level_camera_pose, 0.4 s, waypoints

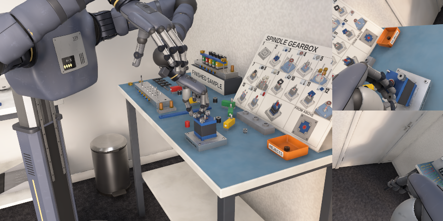R -25 191 730, 0 100 0, 87 0 -49, 96, tips 15 -12 123, 21 106 124, 4 106 125, -13 107 122, -28 104 102. L 76 468 1101, -1 100 1, -98 -1 19, 7, tips 15 -35 124, 24 -58 125, 6 -58 125, -10 -40 62, -21 -39 56. Base. Camera 575, -2 38 92, 100 5 0
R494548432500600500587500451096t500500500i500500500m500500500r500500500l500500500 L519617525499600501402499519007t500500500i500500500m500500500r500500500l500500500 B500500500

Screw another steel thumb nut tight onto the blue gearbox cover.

L519617525499600501444499583000t501489496i499506498m500505497r500499496l500499497
